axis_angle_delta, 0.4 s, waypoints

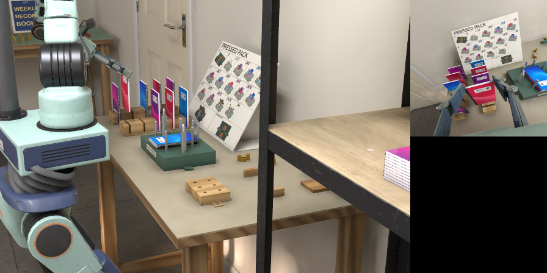R 339 390 219, 83 -10 -55, -12 -99 0, 78. Camera -421 -1491 662, 47 82 -32, 87 -49 0

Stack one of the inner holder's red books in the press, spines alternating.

position: 2.1 -3.1 6.5; rotation: 0.14 0.99 0.01 9.6; gripper: 7.2
